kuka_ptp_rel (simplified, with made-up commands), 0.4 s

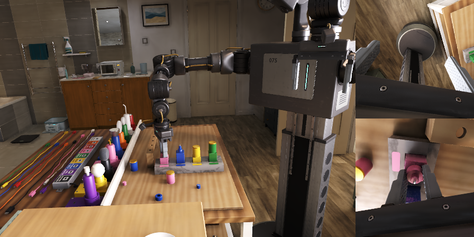R joints 91 46 -107 100 -73 -2 164, 509 -346 91, 0 0 -100, -34 -94 0, 26. L joints 152 32 -117 127 -66 46 -164, 380 220 432, 0 0 -100, 23 -97 0, 110. Torso joints 764. Base. Camera 1113 508 580, -60 -74 -30, -77 64 -5

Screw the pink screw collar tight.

R: PTP_REL {A1 -0.01, A2 -0.05, A3 -0.02, A4 -0.17, A5 -0.02, A6 -0.06, A7 0.04}
R: GRIP(41.5)
L: PTP_REL {A1 -0.03, A2 -0.04, A3 -0.02, A4 -0.06, A5 -0.01, A6 -0.01, A7 -0.04}
